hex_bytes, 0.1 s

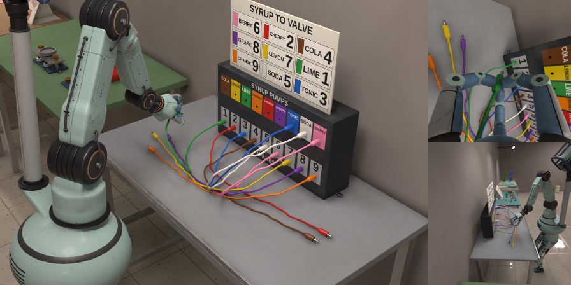R -129 933 1716, 41 62 68, 90 -39 -18, 11, tips 0 -15 132, 9 5 130, -13 7 132. Base. Camera 1101, 0 52 85, 100 0 0

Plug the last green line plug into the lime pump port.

80D90780779E79F877FFF80080080080D805807800800800800800800
